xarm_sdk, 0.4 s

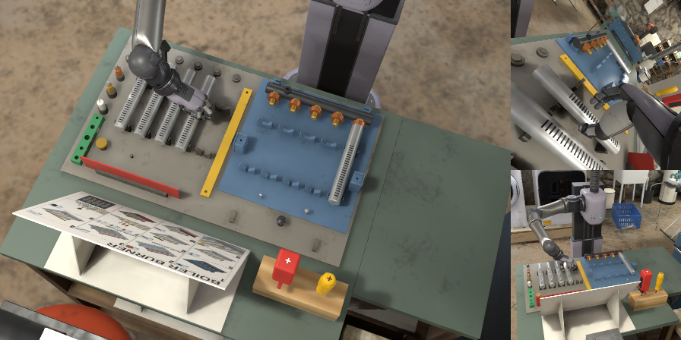R 453 -271 62, 0 0 -100, 0 100 0, 37, tips 12 14 104, 20 64 105, 5 64 105, -8 34 55. Base. Camera 1071 61 1344, -37 -11 -92, -33 94 3
arm.set_servo_cartesian([453.3, -271.3, 62.3, 179.7, 0.0, 179.8])
arm.set_gripper_position(392)
arm.move_thumb(12.0, 14.1, 104.1)
arm.move_index(20.0, 64.1, 105.4)
arm.move_middle(5.2, 63.7, 105.3)
arm.move_ring(-8.4, 34.0, 55.2)
base.move(0.0, 0.0, 0.0)

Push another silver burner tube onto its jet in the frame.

arm.set_servo_cartesian([453.5, -271.6, 45.3, 179.7, 0.1, 179.8])
arm.set_gripper_position(397)
arm.move_thumb(12.1, 13.6, 104.1)
arm.move_middle(5.1, 64.6, 105.2)
arm.move_ring(-8.4, 34.0, 55.3)
